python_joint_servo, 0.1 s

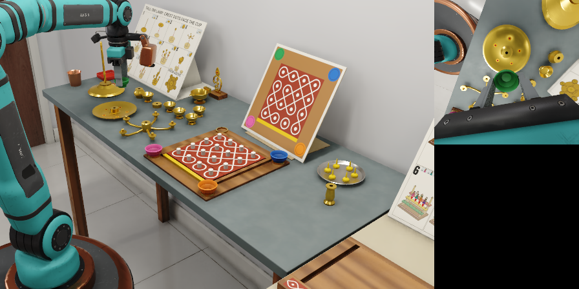R joints -35 -13 114 1 79 73, 434 267 126, -1 1 -100, 62 79 0, 49. Camera -83 -1249 703, 45 76 -46, 86 -51 0
arm.servo_j([-0.616, -0.227, 1.987, 0.010, 1.380, 1.280])
arm.gripper.move(0.049)

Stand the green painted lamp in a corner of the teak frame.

arm.servo_j([-0.445, -0.217, 1.978, 0.002, 1.376, 1.189])
arm.gripper.move(0.043)
